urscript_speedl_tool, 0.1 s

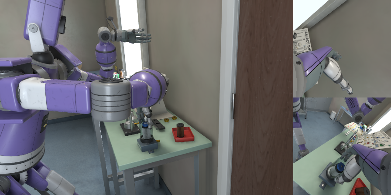R -32 356 812, 0 100 0, -45 0 90, 61, tips 15 8 124, 24 84 125, 6 85 126, -10 40 66. L -3 -26 1157, 96 -3 -29, -29 -28 -92, 96, tips 15 12 123, 21 -106 124, 4 -106 125, -13 -107 122. Base. Camera 473, -2 28 96, 100 8 0

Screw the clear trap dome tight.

speedl(in_tool([0.003, 0.002, -0.003, -0.02, 0.00, -1.98]), a=5) # right
rq_move(93) # right
set_thumb([0.000, 0.000, 0.000]) # right
set_index([0.000, 0.000, 0.000]) # right
set_middle([0.000, 0.000, 0.000]) # right
set_ring([0.000, 0.000, 0.000]) # right
speedl(in_tool([0.000, 0.000, 0.000, 0.00, 0.00, 0.00]), a=5) # left
rq_move(0) # left
set_thumb([0.000, 0.000, 0.000]) # left
set_index([0.000, 0.000, 0.000]) # left
set_middle([0.000, 0.000, 0.000]) # left
set_ring([0.000, 0.000, 0.000]) # left
set_base([0.000, 0.000, 0.00])
